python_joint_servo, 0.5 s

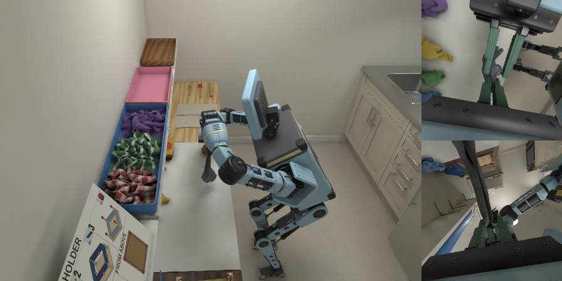R joints 97 46 -55 121 128 -30 139, 447 -11 309, 1 100 0, -100 1 2, 25. L joints 152 15 -86 90 119 -101 -11, 450 21 313, -1 0 -100, -100 0 1, 6. Torso joints 316. Base. Camera 518 1239 1348, -5 -78 -62, -100 5 2
right.servo_j([1.696, 0.797, -0.961, 2.110, 2.233, -0.530, 2.431])
right.gripper.move(0.025)
left.servo_j([2.644, 0.261, -1.496, 1.564, 2.073, -1.765, -0.200])
left.gripper.move(0.006)
torso.move(0.316)
base.move(0.000, 0.000, 0.000)

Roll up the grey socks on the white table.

right.gripper.move(0.019)
left.servo_j([2.645, 0.261, -1.496, 1.564, 2.073, -1.764, -0.199])
